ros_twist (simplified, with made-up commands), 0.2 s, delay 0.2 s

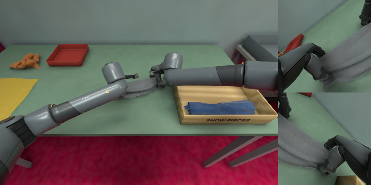R 665 -93 22, -1 1 -100, 96 27 -1, 60, tips 17 9 124, 27 86 125, 6 86 125, -15 79 121. L 612 108 21, -1 -2 -100, -96 -28 1, 59, tips 17 -7 124, 27 -83 125, 6 -83 125, -15 -78 121. Base. Head 0 49. Camera 128 0 535, 66 0 -75, 0 -100 0

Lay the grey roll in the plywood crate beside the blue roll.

right_twist: {linear: {x: 0.000, y: 0.000, z: 0.000}, angular: {x: 0.00, y: -0.02, z: 0.00}}
right_gripper: {position: 0.045}
right_thumb: {thumb_x: 0.000, thumb_y: 0.000, thumb_z: 0.000}
right_index: {index_x: 0.000, index_y: 0.000, index_z: 0.000}
right_middle: {middle_x: 0.000, middle_y: 0.000, middle_z: 0.000}
right_ring: {ring_x: 0.000, ring_y: 0.000, ring_z: 0.000}
left_twist: {linear: {x: 0.000, y: 0.000, z: 0.000}, angular: {x: 0.00, y: 0.00, z: 0.00}}
left_gripper: {position: 0.044}
left_thumb: {thumb_x: 0.000, thumb_y: 0.000, thumb_z: 0.000}
left_index: {index_x: 0.000, index_y: 0.000, index_z: 0.000}
left_middle: {middle_x: 0.000, middle_y: 0.000, middle_z: 0.000}
left_ring: {ring_x: 0.000, ring_y: 0.000, ring_z: 0.000}
cmd_vel: {linear: {x: 0.000, y: 0.000}, angular: {z: 0.00}}
head: {pan: 0.00, tilt: 0.00}
